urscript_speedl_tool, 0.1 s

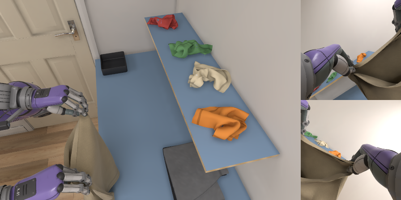R -171 470 152, 60 77 23, 72 -64 27, 0, tips 15 37 125, 22 50 126, 5 52 127, -12 47 122. L -218 470 355, 64 77 6, -76 64 -8, 0, tips 16 -36 124, 21 -48 125, 5 -48 126, -13 -47 121. Base. Camera 1700, -2 76 65, 100 3 0

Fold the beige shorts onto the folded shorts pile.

speedl(in_tool([-0.011, 0.042, 0.091, 0.00, 0.00, 0.00]), a=5) # right
rq_move(255) # right
set_thumb([0.000, 0.000, 0.000]) # right
set_index([0.000, 0.000, 0.000]) # right
set_middle([0.000, 0.000, 0.000]) # right
set_ring([0.000, 0.000, 0.000]) # right
speedl(in_tool([-0.013, -0.046, 0.088, 0.00, 0.00, 0.00]), a=5) # left
rq_move(255) # left
set_thumb([0.000, 0.000, 0.000]) # left
set_index([0.000, 0.000, 0.000]) # left
set_middle([0.000, 0.000, 0.000]) # left
set_ring([0.000, 0.000, 0.000]) # left
set_base([0.000, 0.000, 0.00])
